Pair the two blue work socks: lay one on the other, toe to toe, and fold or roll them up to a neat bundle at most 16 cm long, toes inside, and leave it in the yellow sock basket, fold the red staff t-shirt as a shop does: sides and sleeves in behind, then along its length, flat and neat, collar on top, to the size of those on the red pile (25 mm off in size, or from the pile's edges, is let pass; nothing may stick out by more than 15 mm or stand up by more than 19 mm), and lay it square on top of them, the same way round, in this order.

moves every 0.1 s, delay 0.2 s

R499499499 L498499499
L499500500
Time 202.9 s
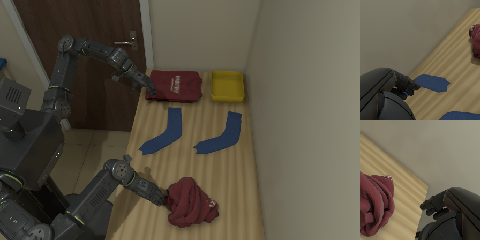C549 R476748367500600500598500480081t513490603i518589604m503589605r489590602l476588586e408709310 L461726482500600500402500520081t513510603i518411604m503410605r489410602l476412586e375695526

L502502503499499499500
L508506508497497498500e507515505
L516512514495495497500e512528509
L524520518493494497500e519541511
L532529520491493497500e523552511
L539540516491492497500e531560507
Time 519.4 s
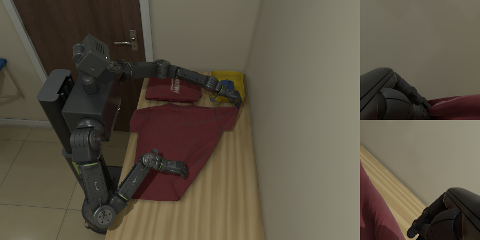C549 R509798421543590499590457498000t511552598i517537603m504534601r490542603l476544592e425779361 L585784520544589489414545522000t512459604i519456606m504463605r489462602l477460592e477753560

Rt505513491i499488494m500500501
Rt504507496i499492496m500502502
Rt504509495i499491496m500501501
hold
Rt504506496i499492496m500502501
Rt502491504i500499500m500506503
Rt503496503i500497499m500505503
Rt504506497i500491496m500503502
Rt503500501i499495498m500504503
Rt501486506i499503501m499507504
Ri497503501
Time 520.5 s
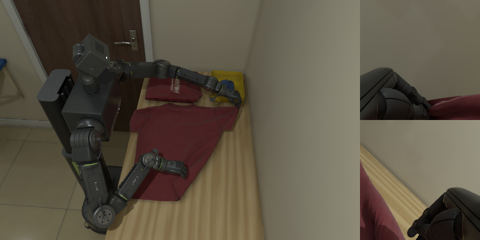C549 R509798421543590499590457498000t512552599i520538604m504535602r490542603l476544592e425779361 L585784520544589489414545522000t512459604i519456606m504463605r489462602l477460592e477753560

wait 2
Rt502491503i499498499m500507503
hold
Rt502498501i499495498m500505503
Rt505516490i498486493m500500501
Rt505518488i498485492m500499500
Rt503507496i499492496m500502501
Rt503499501i499497498m500504502
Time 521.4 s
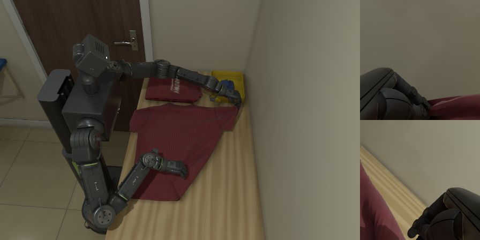C549 R509798421543590499590457498000t511552598i518537603m504534601r490542603l476544592e425779361 L585784520544589489414545522000t512459604i519456606m504463605r489462602l477460592e477753560

Rt504503498i499494497m500503501
Rt504509495i498491496m500501501
Rt504511492i498489494m500499500
Ri497489494
Rt503503499i498493497m500502502
Rt505513492i498489495m500499500
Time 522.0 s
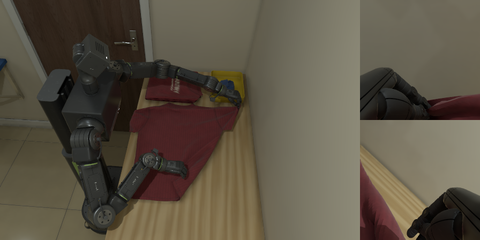C549 R509798421543590499590457498000t511552598i518536603m504534601r490542603l476544592e425779361 L585784520544589489414545522000t512459604i519456606m504463605r489462602l477460592e477753560

Rt505510494i499490495m500501500
Rt503492504i500499500m500506503
Rt503490505i500501500
Rt503501500i500494497m500503502
Rt503499501i499494498m500504503
Rt502490505i499499500m499506504
Rt501486506i499502501m499507504
Rt502491504i500499499m499506503
Rt502489505i500499500
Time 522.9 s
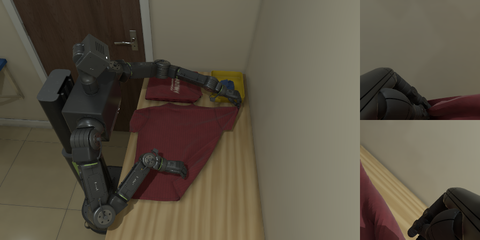C549 R509798421543590499590457498000t511551599i518540605m504534601r490542603l476544592e425779361 L585784520544589489414545522000t512459604i519456606m504463605r489462602l477460592e477753560

Rt503501499i499494497m500504502
Rt504505497i499492497m500502502
Rt503504498i499493497
Rt504508496i498491496m500501501
Rt501485506i498503501m499507503
hold
